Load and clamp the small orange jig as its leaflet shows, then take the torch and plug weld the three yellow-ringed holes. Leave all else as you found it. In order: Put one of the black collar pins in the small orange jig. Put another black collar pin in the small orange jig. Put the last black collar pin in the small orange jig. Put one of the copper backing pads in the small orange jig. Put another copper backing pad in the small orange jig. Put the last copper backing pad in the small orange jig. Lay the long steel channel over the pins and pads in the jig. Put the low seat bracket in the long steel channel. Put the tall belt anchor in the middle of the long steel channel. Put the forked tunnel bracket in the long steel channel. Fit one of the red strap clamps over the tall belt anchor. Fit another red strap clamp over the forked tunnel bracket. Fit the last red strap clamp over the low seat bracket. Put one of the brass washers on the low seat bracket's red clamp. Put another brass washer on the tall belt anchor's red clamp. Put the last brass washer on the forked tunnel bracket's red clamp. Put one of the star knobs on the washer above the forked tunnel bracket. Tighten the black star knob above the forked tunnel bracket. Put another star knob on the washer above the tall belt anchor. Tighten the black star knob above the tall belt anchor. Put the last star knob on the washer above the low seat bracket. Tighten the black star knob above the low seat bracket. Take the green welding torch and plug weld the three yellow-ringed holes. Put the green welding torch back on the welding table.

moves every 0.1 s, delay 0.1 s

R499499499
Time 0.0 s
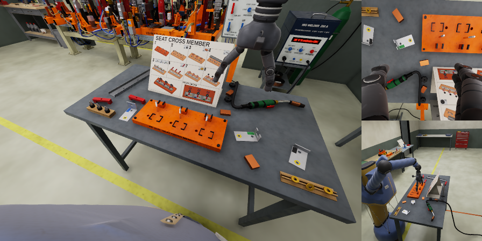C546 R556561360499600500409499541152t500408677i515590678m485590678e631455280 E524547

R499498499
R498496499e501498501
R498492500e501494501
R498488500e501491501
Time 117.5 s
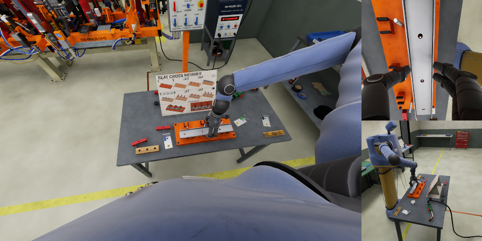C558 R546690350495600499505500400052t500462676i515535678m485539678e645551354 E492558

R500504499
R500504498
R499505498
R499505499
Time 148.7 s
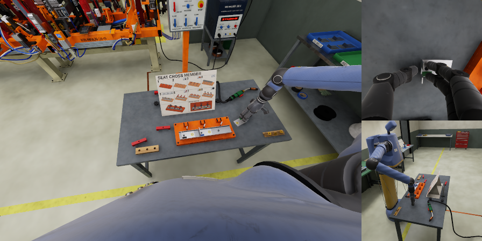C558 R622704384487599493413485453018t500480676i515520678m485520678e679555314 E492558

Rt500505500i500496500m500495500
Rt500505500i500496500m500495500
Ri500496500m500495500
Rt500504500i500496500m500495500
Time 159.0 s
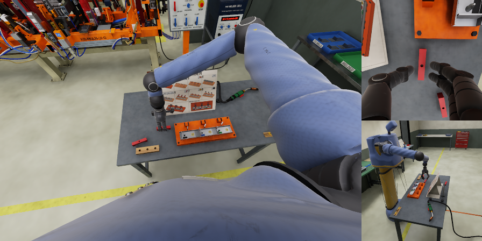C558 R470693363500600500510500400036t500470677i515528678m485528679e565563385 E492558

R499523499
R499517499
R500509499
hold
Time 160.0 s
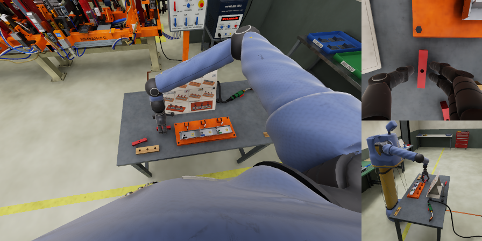C558 R470702363500600500510500400036t500470677i515528678m485528679e564570384 E492558

Rt500505500i500495500m500494500
Rt500505500i500494500m500494500
Rt500505500i500494500m500494500
Rt500505500i500494500m500494500
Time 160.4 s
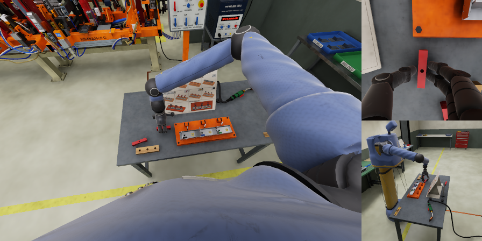C558 R470702363500600500510500400022t500477677i515523678m485521679e564570384 E492558

Rt500505500i500494500m500499500
Rt500501500i500494499m500500499
Rt500507497i500494497m500493497
Rt500514494i500489495m500486495
Rt500520491i500485494m500482494
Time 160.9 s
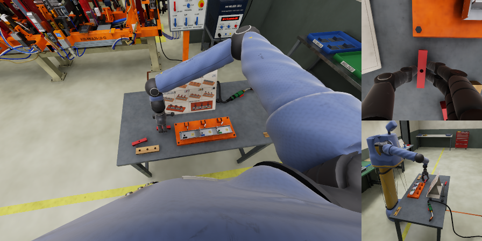C558 R470702363500600500510500400017t500479677i515518679m485519678e564570384 E492558

Rm500484494
hold
hold
R500486499
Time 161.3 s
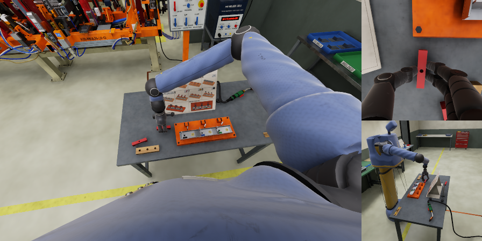C558 R470703363500600500510500400014t500481676i515518678m485517678e564570384 E492558

R502474499500499500500e506481502
R511465499500492500500
R523463498500484500500
R540469497500474500500
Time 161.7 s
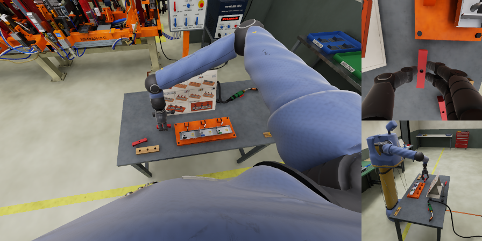C558 R472695363500600500514500401014t500481676i515518678m485517678e567564384 E492558

R553477497500466500500
R559482496499462499500
R559482497499461499500e556472488
R558482497500461499500e556473485
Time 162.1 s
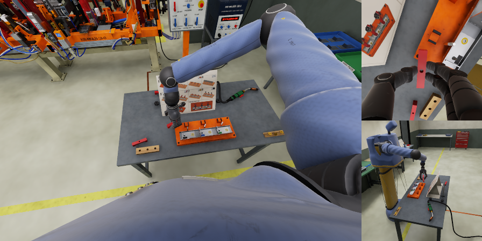C558 R492684362499600501556501417014t500481676i515518678m485517678e587552383 E492558

R558482497500461500500e560475480
R559482496500461499500
R559484496500461499500
R556483497500463499500
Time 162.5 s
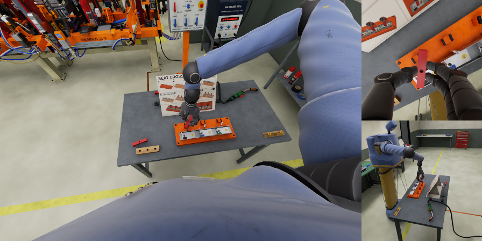C558 R517679361499600501592501461014t500481676i515518678m485517678e611542375 E492558

R551488497499466499500e555486469
R538502498499474499500
R523517498500484499500
R510522499500492499500
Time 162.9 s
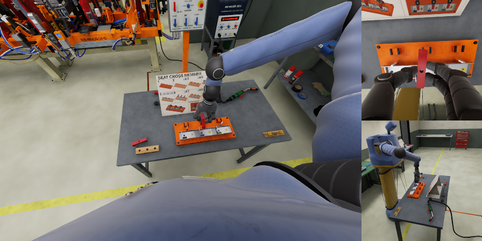C558 R537674361499600500600501508014t500481676i515518678m485517678e632537364 E492558

R502518500
R499509499
hold
hold
